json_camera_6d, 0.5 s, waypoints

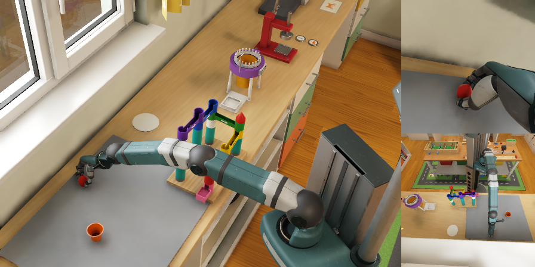R -442 173 2001, -35 81 47, -59 -58 56, 33, tips 15 20 125, 21 69 126, 5 68 126. Base. Camera 1573, 5 -72 -70
{"arm": {"position": [-0.442, 0.173, 2.001], "rotation": [-0.725, 0.088, -0.683, -0.595, -0.580, 0.556], "gripper": 0.033, "thumb": [0.015, 0.020, 0.125], "index": [0.021, 0.069, 0.126], "middle": [0.005, 0.068, 0.126]}, "base": [0.000, 0.000, 0.000]}

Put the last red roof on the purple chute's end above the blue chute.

{"arm": {"position": [-0.435, 0.157, 1.988], "rotation": [-0.725, 0.088, -0.683, -0.595, -0.580, 0.557], "gripper": 0.017, "thumb": [0.016, 0.041, 0.120], "index": [0.020, 0.056, 0.122], "middle": [0.004, 0.063, 0.123]}, "base": [0.000, 0.000, 0.000]}
